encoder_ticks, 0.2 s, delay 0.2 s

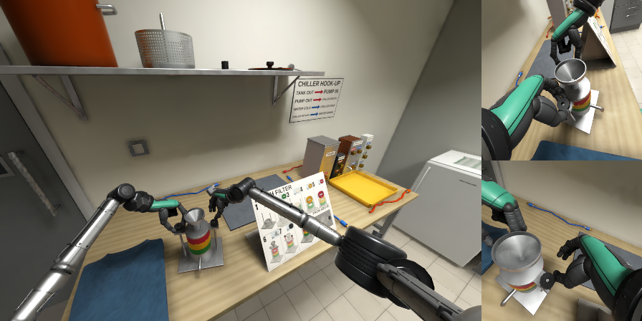R joints 55 17 -61 70 52 -50 33, 584 37 188, -9 33 -94, 95 31 2, 31, tips 15 26 123, 23 71 126, 7 73 125, -10 40 66, -22 39 60. L joints 36 26 -20 74 69 -79 -27, 534 170 192, -22 -25 -94, -71 70 -1, 22, tips 15 -28 124, 23 -63 124, 6 -65 125, -10 -43 56, -22 -42 51. Torso joints 445. Base. Camera 91 -11 683, 88 -11 -46, -12 -99 0
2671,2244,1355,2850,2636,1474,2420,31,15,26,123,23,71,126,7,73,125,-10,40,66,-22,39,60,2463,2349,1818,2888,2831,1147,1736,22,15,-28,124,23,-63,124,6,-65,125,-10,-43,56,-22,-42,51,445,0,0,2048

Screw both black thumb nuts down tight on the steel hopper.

2632,2300,1356,2966,2598,1453,2477,35,15,21,125,23,71,126,7,73,125,-10,40,66,-21,39,60,2467,2347,1817,2881,2830,1149,1735,6,15,-45,118,23,-58,122,6,-58,123,-10,-43,55,-22,-42,51,445,0,0,2048
